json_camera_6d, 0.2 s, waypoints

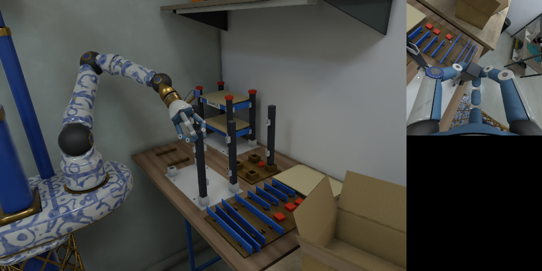R -21 6 951, 51 78 -36, -80 29 -52, 13, tips 0 -23 146, 6 8 141, -6 9 141. Base. Camera 649, -7 -92 -40
{"arm": {"position": [-0.021, 0.006, 0.951], "rotation": [0.300, -0.556, -0.775, -0.803, 0.291, -0.520], "gripper": 0.013, "thumb": [0.000, -0.023, 0.146], "index": [0.006, 0.008, 0.141], "middle": [-0.006, 0.009, 0.141]}, "base": [0.000, 0.000, 0.000]}

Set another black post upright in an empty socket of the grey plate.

{"arm": {"position": [-0.022, 0.006, 0.951], "rotation": [0.302, -0.557, -0.773, -0.803, 0.288, -0.521], "gripper": 0.000, "thumb": [0.000, -0.019, 0.145], "index": [0.004, 0.005, 0.140], "middle": [-0.005, 0.006, 0.140]}, "base": [0.000, 0.000, 0.000]}
